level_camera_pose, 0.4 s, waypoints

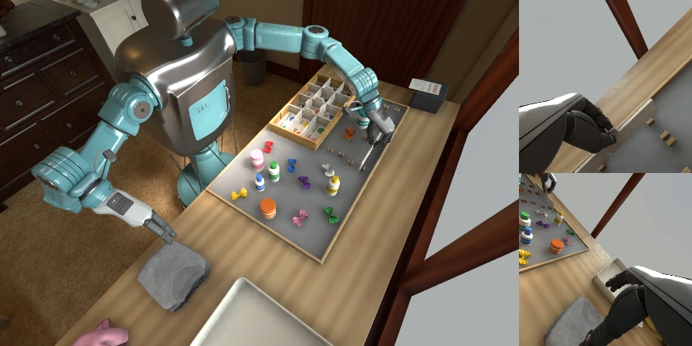R -298 551 252, 0 100 0, 90 0 -44, 96, tips 15 -12 123, 21 106 124, 4 106 125. L 360 679 605, 0 100 1, -79 -1 61, 0, tips 15 -40 124, 21 -55 125, 4 -55 125. Base. Camera 763, -5 81 59, 100 7 0
R426638313500600500590500456096t500500500i500500500m500500500 L590670401500600501421499561000t500500500i500500500m500500500 B500500500

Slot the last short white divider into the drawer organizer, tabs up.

L572661413502600499456501590000t502485494i499510496m500506497
